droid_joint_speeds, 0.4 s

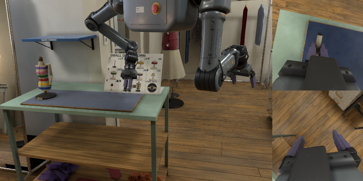R joints -17 6 -10 121 14 -74 -2, 429 -220 959, 50 0 -87, 0 -100 0, 94. L joints -28 73 -25 120 -68 -11 -34, 55 324 901, -45 -31 -84, -55 84 -1, 16. Torso joints 574. Base. Camera -841 -753 1327, 64 71 -30, 74 -68 -4

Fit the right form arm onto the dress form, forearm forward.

[0.00, 0.00, 0.00, 0.00, 0.00, 0.00, 0.00, 0.00, 0.00, 0.00, 0.00, 0.00, 0.00, 0.00, 0.00, 0.99, 0.000, 0.000, 0.000, 0.321]
